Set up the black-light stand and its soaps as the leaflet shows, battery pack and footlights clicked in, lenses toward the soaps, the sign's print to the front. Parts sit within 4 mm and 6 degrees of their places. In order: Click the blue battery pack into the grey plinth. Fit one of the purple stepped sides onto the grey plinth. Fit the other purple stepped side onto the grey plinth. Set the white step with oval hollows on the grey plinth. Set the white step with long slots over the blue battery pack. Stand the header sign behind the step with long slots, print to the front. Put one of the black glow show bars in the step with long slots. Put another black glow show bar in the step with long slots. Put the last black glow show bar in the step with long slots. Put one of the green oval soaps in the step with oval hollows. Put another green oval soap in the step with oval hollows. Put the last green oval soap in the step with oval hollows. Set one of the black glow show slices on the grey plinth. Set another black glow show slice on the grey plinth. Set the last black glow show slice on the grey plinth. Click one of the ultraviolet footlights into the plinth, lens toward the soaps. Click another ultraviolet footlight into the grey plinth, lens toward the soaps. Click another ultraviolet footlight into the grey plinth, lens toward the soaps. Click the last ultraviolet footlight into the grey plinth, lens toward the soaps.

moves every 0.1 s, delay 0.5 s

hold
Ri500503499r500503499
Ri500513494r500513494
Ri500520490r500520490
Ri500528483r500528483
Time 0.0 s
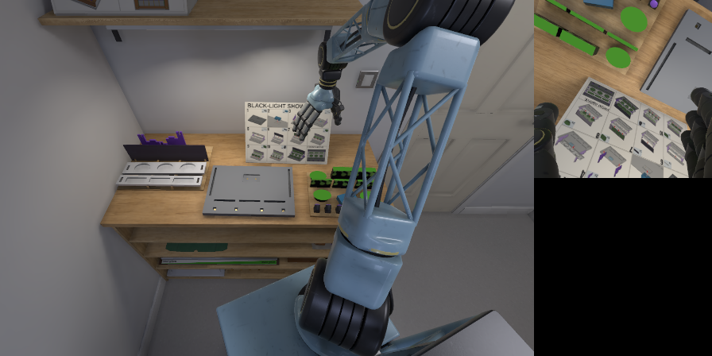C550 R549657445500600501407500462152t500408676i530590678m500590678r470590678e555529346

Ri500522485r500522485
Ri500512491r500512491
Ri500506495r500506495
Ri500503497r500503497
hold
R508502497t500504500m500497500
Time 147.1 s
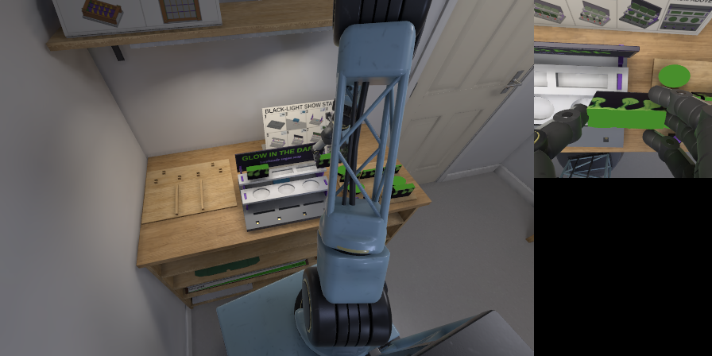C550 R558681428500599516598497519087t500448676i530537677m500558679r470537677e531526346

hold
Rt500511499i500499500m500479499r500499500
R499500501t500517499i500496500m500477499r500496500
R498501502t500520498i500495499m500476498r500495499
R497503502t500519498m500477498
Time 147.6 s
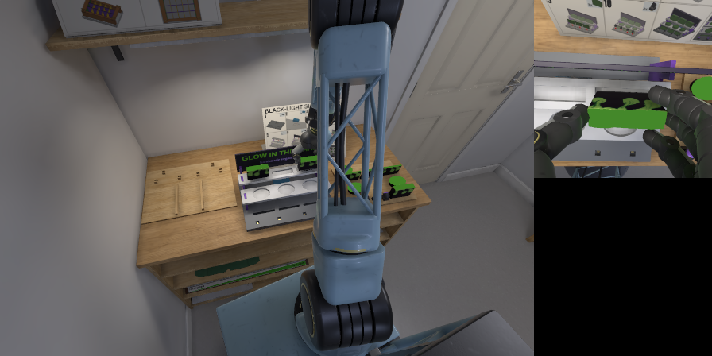C550 R541686429499599517598497520088t500448676i530539678m500559678r470539678e524527347

R497503502t500516499i500499500m500479499r500499500
R498502501t500513499i500502501m500480499r500502501
R500502500t500510499i500503501m500481499r500503501
R500502499t500509499i500503500m500482499r500503500
R500502499i500503500r500503500
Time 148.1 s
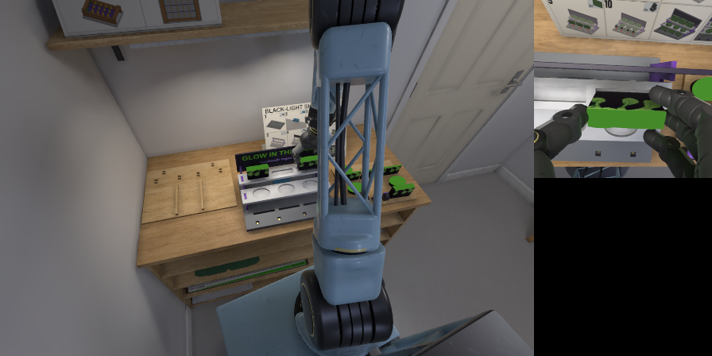C550 R541686430499598517598498520087t500448676i530538678m500558678r470538677e524527348

R500501498
R501500497t500512499i500499500m500479499r500499500
R501499497t500515499i500498500m500477499r500498500
R500500500498500500500t500516498i500497499m500476498r500497499
R499501503495500499500m500479499r500498500
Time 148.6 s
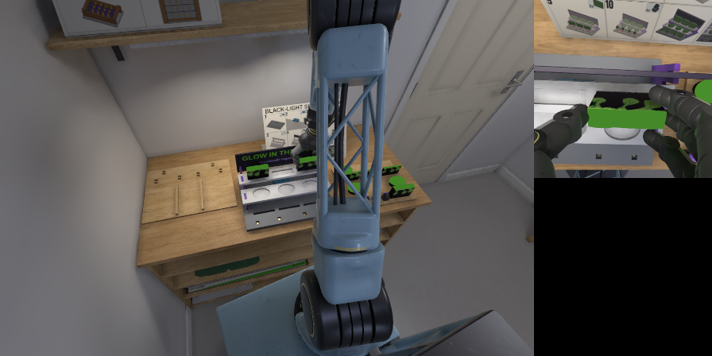C550 R540687430499598517598498520088t500448676i530540678m500559678r470539678e524528349

R499503506493500498500t500514499i500499500m500480499
R499503506492500498500t500513499i500501500r500501500
R499502505493500498500t500511499m500481499
R499503503496500499500i500502500r500502500
R499503501t500510499
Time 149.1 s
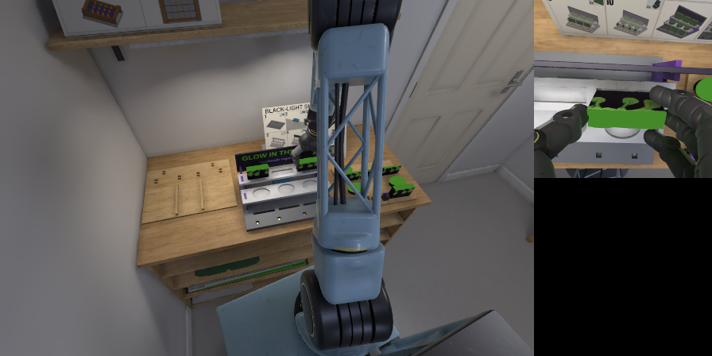C550 R540688429499599516598498520087t500448676i530539678m500558678r470539677e523528350

R500502500t500511499
R500499500t500513499i500499500m500481499r500499500
R500499500
hold
hold
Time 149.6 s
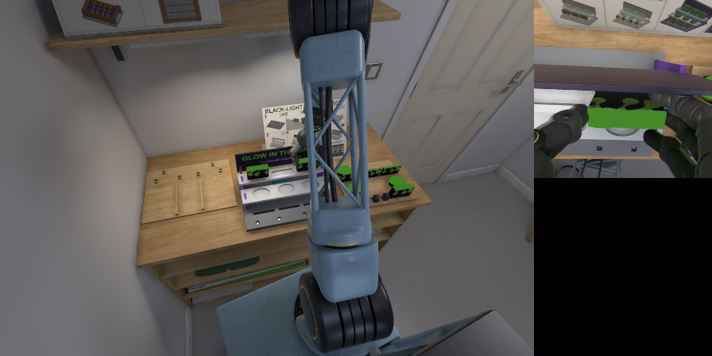C550 R540690431501600505598498520087t500448676i530539677m500559678r470539677e518533355

hold
hold
Rt500509500m500487500
Rt500502500m500497500
Rt500499500i500501500m500501500r500501500
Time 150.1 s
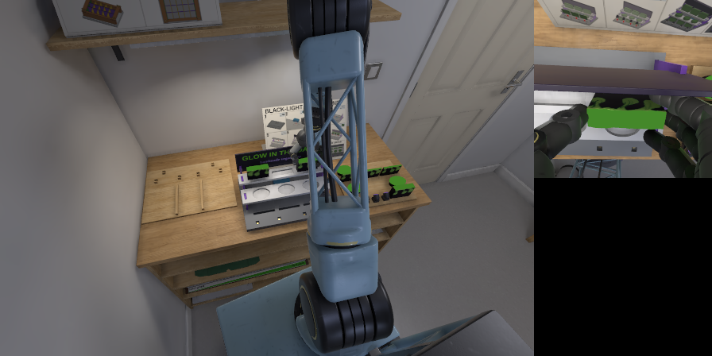C550 R540690432501600505598498520087t500448676i530539677m500558678r470539677e518534355

hold
Rt500499500i500502500r500502500
Rt500499500i500502500m500501500r500502500
Rt500496500i500504500m500503500r500504500
Rt500492500i500511501m500508500r500511501
Rt500490500i500517501m500510500r500517501
Rt500493500i500516501m500507500r500517501
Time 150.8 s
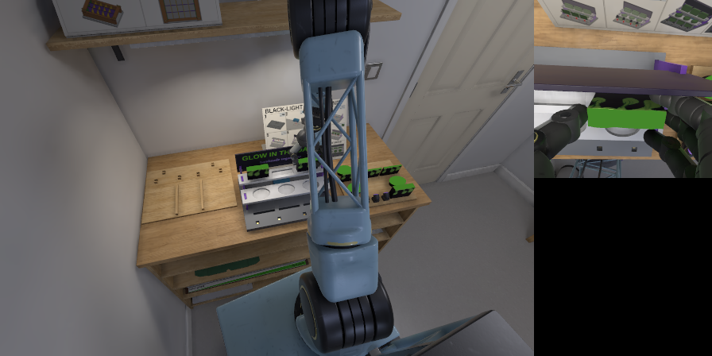C550 R540690432501600505598498520091t500446676i530540677m500560678r470539677e518534355

Rt500498500i500510500m500502500r500511500
Rm500499500
R502497499m500498500
R507488496500498500500i500501500m500497500
R517481491500495500500m500497500
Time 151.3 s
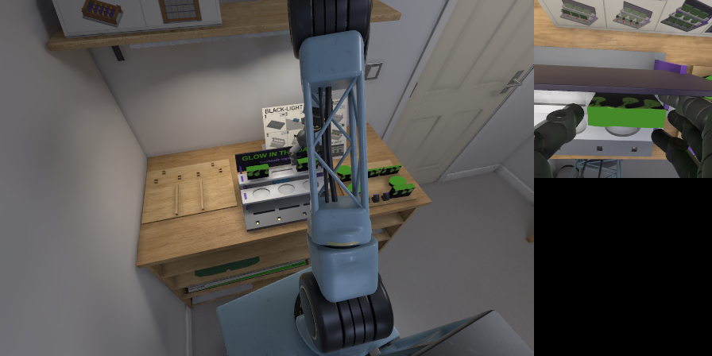C550 R540690432501600505598498520107t500438676i530553678m500569678r470553679e518534355

R535484483501489500500m500497500
R549492477502483500500m500497500
R551497476503480500500m500497500
R547499477503480499500m500497500
R543500479502481499500m500497500
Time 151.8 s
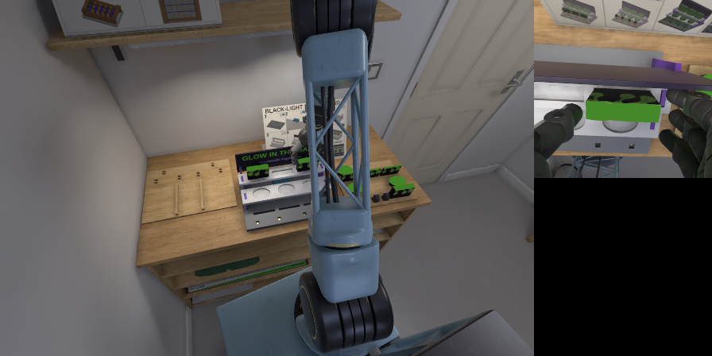C550 R542686430501600505597498522107t500438676i530560678m500567678r470560678e519532354

R542500481502482499500m500497500
R542500482503482499500
R540502482502482498500
R540503485502483498500m500499500
R540503487502483498500
